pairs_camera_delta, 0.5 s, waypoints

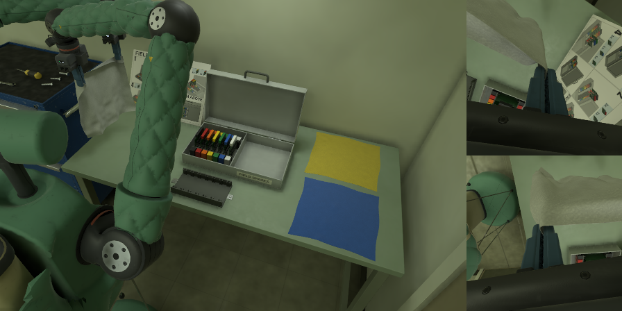R -546 -263 1149, -2 73 68, 20 -66 72, 2. L -471 -406 1310, -4 74 68, 8 -67 74, 2. Base. Camera 1835, 3 -73 -68

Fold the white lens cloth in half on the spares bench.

R: position x=-1 y=+1 z=+0 rotation rx=+0.0 ry=-0.2 rz=+0.0 grip=-2 | L: position x=+0 y=-1 z=+0 rotation rx=+0.2 ry=+0.2 rz=+0.0 grip=+2 | base forward=+0 left=+0 turn_left=+0.0
